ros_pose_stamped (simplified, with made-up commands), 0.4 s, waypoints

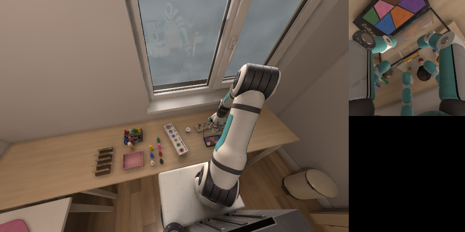R 464 -266 124, 0 0 -100, 100 -3 0, 64, tips 0 -40 147, 38 -12 146, 24 32 147, -24 32 147, -38 -12 147. Base. Camera 17 169 908, 62 -14 -77, -21 -98 0
pose: {position: {x: 0.4642, y: -0.2660, z: 0.1236}, orientation: {x: 0.716, y: 0.698, z: 0.001, w: 0.000}}
gripper: {position: 0.0640}
thumb: {thumb_x: 0.0000, thumb_y: -0.0402, thumb_z: 0.1467}
index: {index_x: 0.0378, index_y: -0.0121, index_z: 0.1465}
middle: {middle_x: 0.0236, middle_y: 0.0321, middle_z: 0.1465}
ring: {ring_x: -0.0236, ring_y: 0.0324, ring_z: 0.1467}
little: {little_x: -0.0379, little_y: -0.0122, little_z: 0.1465}
base: {forward: 0.0000, left: 0.0000, turn_left: 0.000}

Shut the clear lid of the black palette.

pose: {position: {x: 0.4638, y: -0.2660, z: 0.1159}, orientation: {x: 0.715, y: 0.699, z: 0.002, w: 0.001}}
gripper: {position: 0.0641}
thumb: {thumb_x: 0.0000, thumb_y: -0.0403, thumb_z: 0.1466}
index: {index_x: 0.0379, index_y: -0.0121, index_z: 0.1464}
middle: {middle_x: 0.0238, middle_y: 0.0324, middle_z: 0.1465}
ring: {ring_x: -0.0235, ring_y: 0.0321, ring_z: 0.1466}
little: {little_x: -0.0381, little_y: -0.0121, little_z: 0.1464}
